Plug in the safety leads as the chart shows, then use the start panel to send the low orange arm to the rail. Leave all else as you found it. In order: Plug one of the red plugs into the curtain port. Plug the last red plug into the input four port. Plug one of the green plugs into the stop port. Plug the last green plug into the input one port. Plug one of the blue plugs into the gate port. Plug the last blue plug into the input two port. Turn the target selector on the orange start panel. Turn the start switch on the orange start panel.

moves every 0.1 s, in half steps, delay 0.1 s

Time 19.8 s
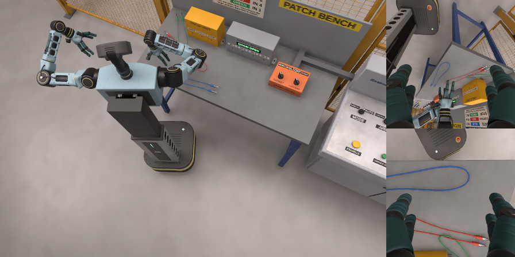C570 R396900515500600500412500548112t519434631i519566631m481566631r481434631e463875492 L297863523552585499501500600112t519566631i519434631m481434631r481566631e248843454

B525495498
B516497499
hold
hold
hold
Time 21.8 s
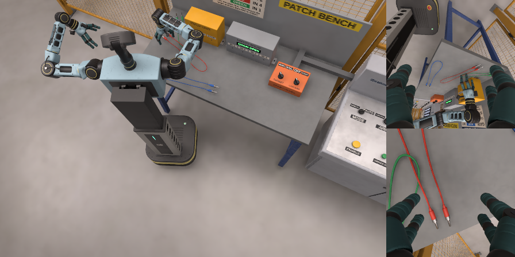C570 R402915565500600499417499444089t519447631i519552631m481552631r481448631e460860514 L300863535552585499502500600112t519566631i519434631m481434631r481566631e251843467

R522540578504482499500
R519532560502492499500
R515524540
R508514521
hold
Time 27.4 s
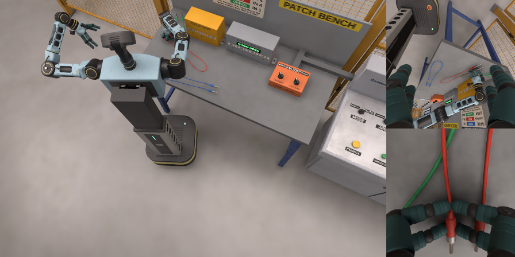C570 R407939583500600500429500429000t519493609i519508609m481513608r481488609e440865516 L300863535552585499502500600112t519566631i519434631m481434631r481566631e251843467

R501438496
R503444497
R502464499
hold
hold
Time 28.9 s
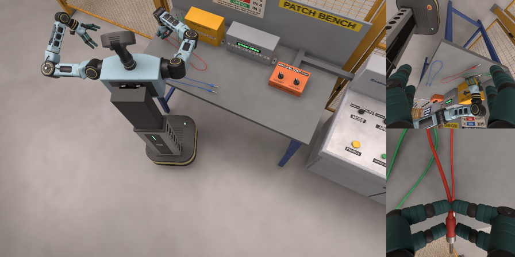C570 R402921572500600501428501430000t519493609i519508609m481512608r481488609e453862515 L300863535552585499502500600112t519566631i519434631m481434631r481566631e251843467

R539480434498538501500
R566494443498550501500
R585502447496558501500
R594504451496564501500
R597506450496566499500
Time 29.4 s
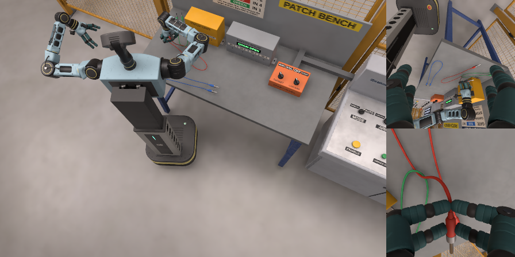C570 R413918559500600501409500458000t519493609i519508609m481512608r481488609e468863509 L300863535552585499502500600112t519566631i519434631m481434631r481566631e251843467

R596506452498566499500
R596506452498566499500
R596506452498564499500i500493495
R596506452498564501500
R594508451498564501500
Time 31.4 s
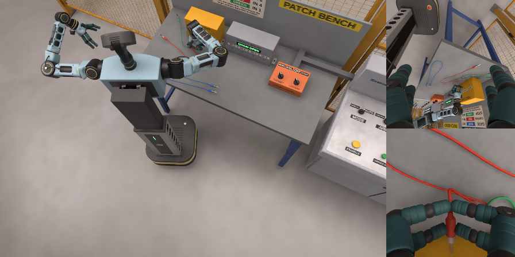C570 R455927547499600499412500548000t519493609i519507609m481512608r481488609e495861482 L301863535552585499502500600112t519566631i519434631m481434631r481566631e251843467

R500500500
hold
hold
hold
R502498501
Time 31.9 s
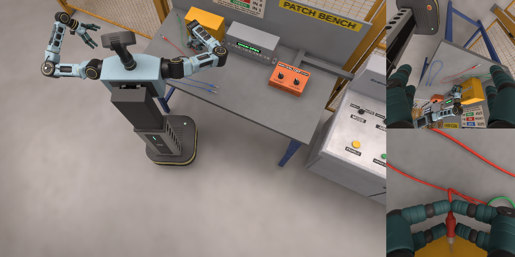C570 R455927547499600498412500548000t519493609i519507609m481512608r481488609e495861482 L300863535552585499502500600112t519566631i519434631m481434631r481566631e251843467

R503498505t500507495i500490492m500490493r500510493
R505498512502502501500i500489491m500489492r500511492
R507498517t500507494
R509498517
R511498518501502498500
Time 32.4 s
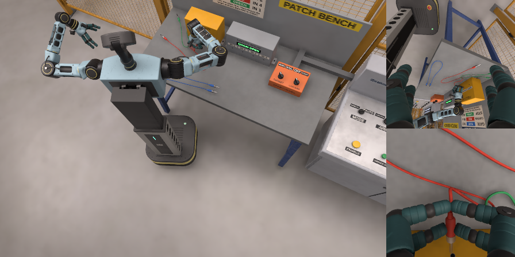C570 R456927549499600499413499549000t519494608i519507608m481512608r481488609e494861483 L301863535552585499502500600112t519566631i519434631m481434631r481566631e251843467

R511498518
R513500521
R514500523
R517498526t500507495r500511492
R517498526504500499500
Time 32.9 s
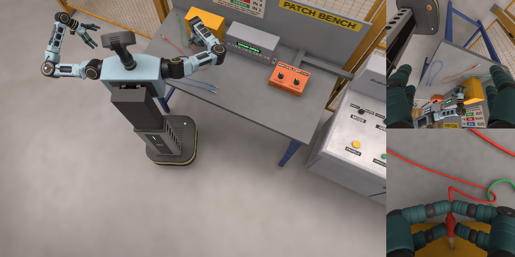C570 R459927554499600499413500549000t519494608i519507608m481512608r481488608e493862486 L300863535552585499502500600112t519566631i519434631m481434631r481566631e251843467

R518498529
R517500526505500497500
R518500524505502497500
Ri500490492m500491494r500510493
R511502512t500505497i500493495m500495497r500507496
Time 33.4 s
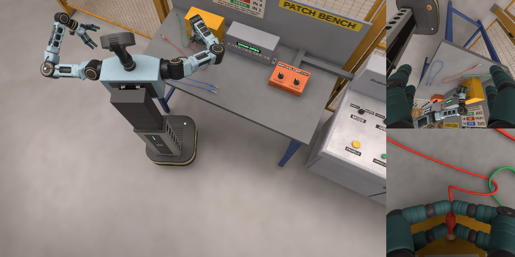C570 R461927558501600502413500549000t519494608i519507608m481511607r481489608e491862488 L300863535552585499502500600112t519566631i519434631m481434631r481566631e251842467

Rt500503498i500496497m500498499r500503498
Rt500502499i500496498
Rr500503498
hold
R509500505
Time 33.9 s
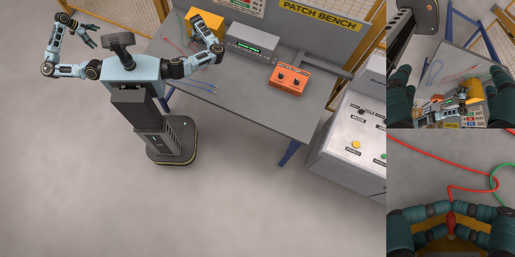C570 R461927559501600502413500549000t519494609i519507609m481512607r481489608e491862488 L300863535552585499502500600112t519566631i519434631m481434631r481566631e251843467

R510500509
hold
Rm500497499
Rt500503498
hold
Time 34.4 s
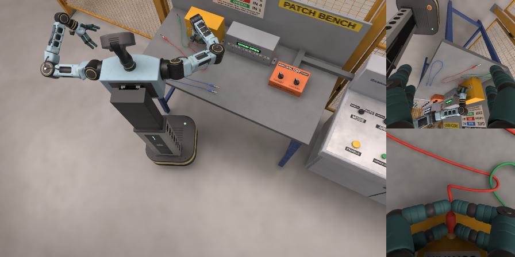C570 R461926559501600502413500549000t519494609i519507609m481512608r481489608e491862489 L300863535552585499502500600112t519566631i519434631m481434631r481566631e251842467

hold
R505502497
R499502489
R499502489
hold
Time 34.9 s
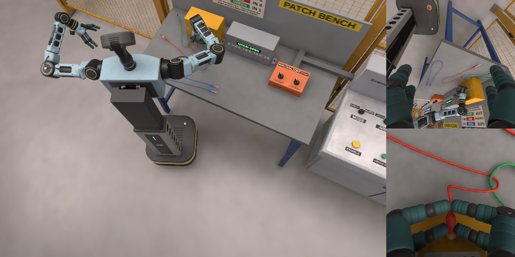C570 R461926559501600503413500549000t519494609i519507609m481512608r481489608e491862488 L300863535552585499502500600112t519566631i519434631m481434631r481566631e251842467

hold
hold
hold
hold
hold
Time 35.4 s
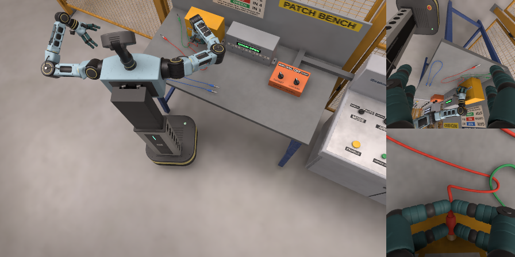C570 R461926559501600502413500549000t519494609i519507609m481512608r481489608e492862488 L300863535552585499502500600112t519566631i519434631m481434631r481566631e251843467

Rt500502498i500497497m500498499r500502499
Rt500495499i500503498m500503500r500497500
Rt500487500i500512500m500509501r500490501
R502498494t500484500i500516500m500512501r500487501
R500488494m500511501r500489501
R496476493500498500500t500496500i500505500m500504501r500496501
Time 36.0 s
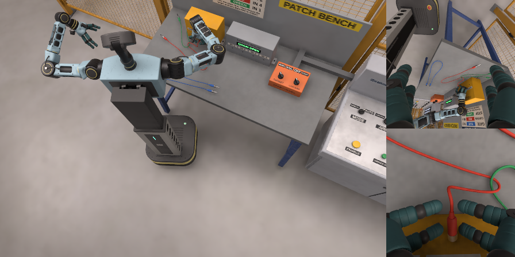C570 R461926558501600502413500549023t519480609i519519609m481520609r481480608e492862487 L301863535552585499502500600112t519566631i519434631m481434631r481566631e251843467

R488462486500492500500t500491506i500510506m500510507r500490507
R474454475500482500500t500482517i500521521m500520521r500479521
R455454463499468502500t500473520i500525520m500524520r500475520
R438460456499454502500
R421470459498442499500t500489506i500514505m500513505r500487505
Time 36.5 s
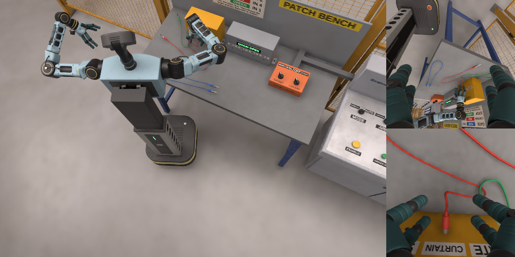C570 R455918553501600502407500538071t519455628i519543628m481543628r481457628e494860486 L301863535552585499502500600112t519566631i519434631m481434631r481566631e251843467

R409480470498432499500t500495502r500493502
R400490492498428499500
R395496514498428501500e447510563
R393500536498428501500
R392502551500428500500
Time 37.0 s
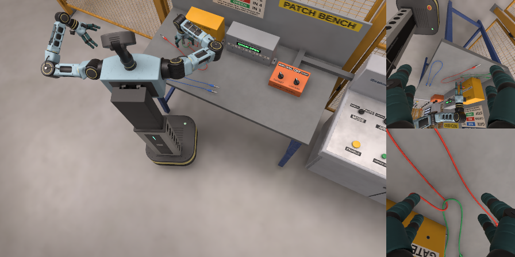C570 R435915551500600501401500487090t519447631i519553631m481553631r481447631e488861493 L300863535552585499502500600112t519566631i519434631m481434631r481566631e251843467

R393504557500426500500
R392506559500428500500
R396510560502432501500
R400516561502438501500
R414526557502450501500
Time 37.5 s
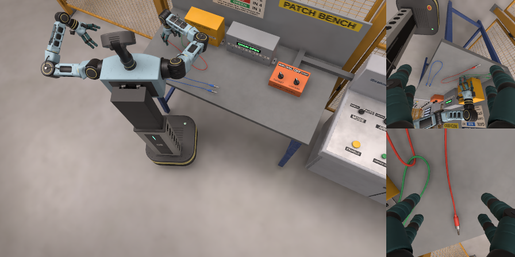C570 R411917564500600499422500437090t519447631i519553631m481553631r481447631e468862509 L300863535552585499502500600112t519566631i519434631m481434631r481566631e251843467

R430534550502464501500
R453534538504480501500
R471530527
R488518513504498501500
hold
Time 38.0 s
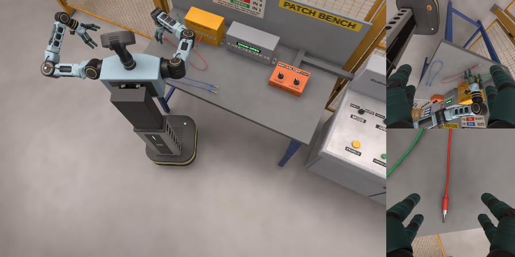C570 R398923574500600499438500422090t519447631i519553631m481553631r481447631e449862516 L300863535552585499502500600112t519566631i519434631m481434631r481566631e251843467

hold
hold
hold
hold
R502506499500502500500t500510498i500489496m500488495r500511496
R504512499500504500500t500511495i500487494m500487492r500513493
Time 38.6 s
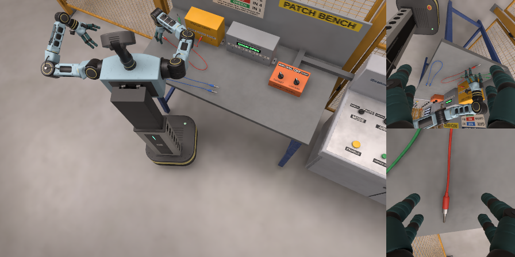C570 R397924574500600500438500422089t519447631i519553631m481552631r481447631e448862516 L300863535552585499502500600112t519566631i519434631m481434631r481566631e251843467

R506524500500508500500t500512491i500486489m500485488r500514489
R508530500502512501500t500517483i500483484m500484484r500517484
R508536500500514500500t500514485i500486486m500486487r500514486
R510538503500514500500t500511488i500489489m500490490r500510489
R508536502500512500500t500505495i500495495m500495496r500505495
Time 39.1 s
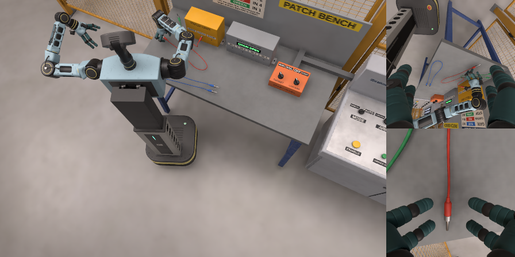C570 R398930575500600500432500427042t519471613i519529614m481528613r481471614e446864515 L300863535552585499502500600112t519566631i519434631m481434631r481566631e251843467

R506534500502508501500t500502500i500497499m500497499r500503499
R503534497t500503498i500498498m500498498r500502498
R503532497502502501500i500498498m500498498r500502498
R502526499t500502498r500502498
R502518499i500498499m500498499
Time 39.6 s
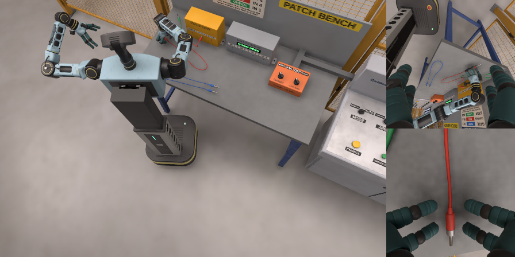C570 R399938576500600500428500430031t519477609i519524610m481524609r481476610e444867514 L300863535552585499502500600112t519566631i519434631m481434631r481566631e251843467

Rm500499500
R501502496i500499500
R501500496
Rt500505500i500495500m500495500r500505500
hold
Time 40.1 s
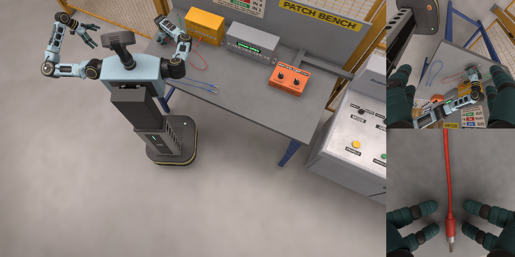C570 R399940576500600501428500430030t519477609i519523609m481523609r481477609e443868514 L300863535552585499502500600112t519566631i519434631m481434631r481566631e251843467

Rt500505500i500495500m500495500r500505500
Rt500505500i500495500m500495500r500505500
Rt500505500i500495500m500495500r500505500
Rt500505500i500495500m500495500r500505500
Rt500505500i500495500m500495500r500505500
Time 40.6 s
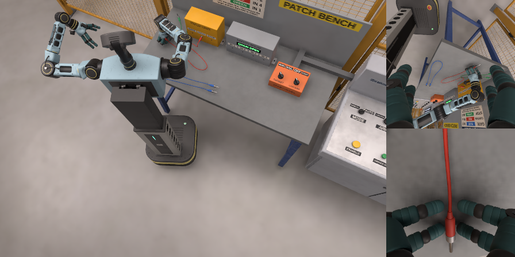C570 R399940576500600501428500430013t519485609i519515609m481515609r481484609e443868514 L300863535552585499502500600112t519566631i519434631m481434631r481566631e251843467

Rt500505500i500495500m500495500r500505500
Rt500505500i500495500m500501500r500499500
Rt500505500i500495500m500501499
Rt500505500i500495500r500499499
Rt500505500i500495500
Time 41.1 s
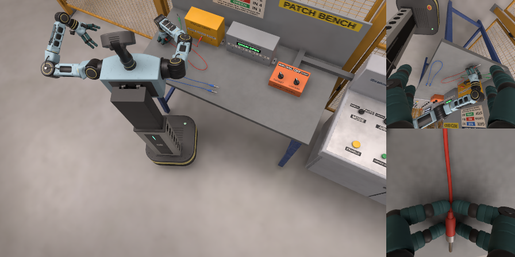C570 R399940576500600501428500430000t519493609i519509610m481514609r481485609e443868514 L300863535552585499502500600112t519566631i519434631m481434631r481566631e251843467

Rt500505500i500494500
Rt500502498i500497498m500498499r500502499
Rt500504496i500494495m500495497r500505497
Rt500506495i500491493m500492496r500508496
Rt500506495i500491493m500492496r500508496
